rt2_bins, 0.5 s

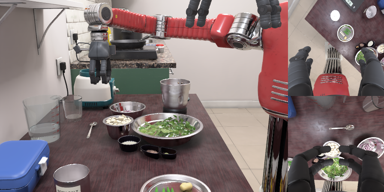R 424 -564 182, 5 5 -100, -73 -68 -7, 17, tips 18 -18 129, 18 14 129, -18 14 129, -18 -14 129. L 509 -33 399, 0 0 -100, 0 -100 0, 126, tips 18 74 147, 18 -74 147, -18 -74 147, -18 74 147. Camera 987 246 406, -66 -70 -26, -72 69 -1

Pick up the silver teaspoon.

0 129 117 97 129 129 233 214 128 128 128 128 128 128 128 128 128 128 128 128 128 128 128 128 128 128 0 128 128 128 128 128 128 128 128 128 128 128 128
